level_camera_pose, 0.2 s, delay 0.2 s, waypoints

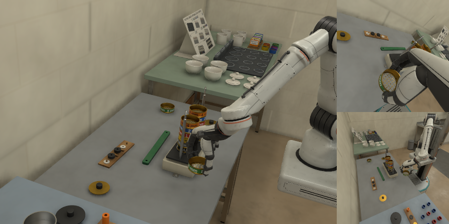R 187 779 1144, 0 100 -1, -40 1 92, 73, tips 22 18 176, 34 113 178, 9 112 177, -14 59 80, -31 59 72. Base. Camera 1688, 4 45 89, 100 -9 0
R547695536500600499460501592073t500500500i500500500m500500500r500500500l500500500 B500500500

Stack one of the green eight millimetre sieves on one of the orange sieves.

R552675556501600500461500592058t501518498i499490499m500491498r499502499l501500501
